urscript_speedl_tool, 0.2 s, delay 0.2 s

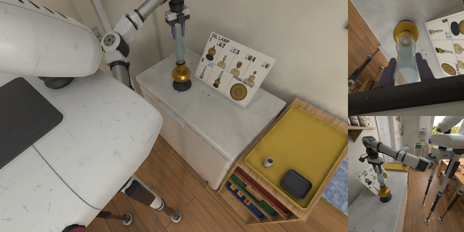R -18 462 839, 0 100 0, 89 0 46, 39. Base. Camera 818, -8 82 57, 100 9 0

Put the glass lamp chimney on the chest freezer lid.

speedl(in_tool([0.000, -0.001, -0.027, 0.00, 0.00, 0.00]), a=5)
rq_move(178)
set_base([0.000, 0.000, 0.00])
